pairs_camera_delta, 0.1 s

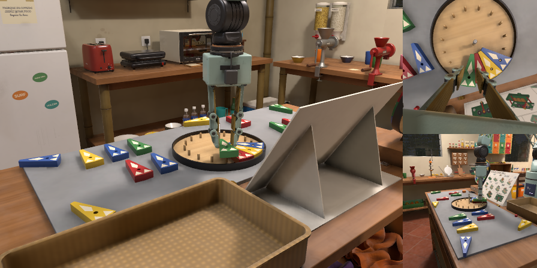R 69 10 968, 1 94 34, 99 -6 15, 39. Base. Camera 431, -1 -94 -34

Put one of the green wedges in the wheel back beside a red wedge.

position x=+0 y=+2 z=+1 grip=-11 | base forward=+0 left=+0 turn_left=+0.0
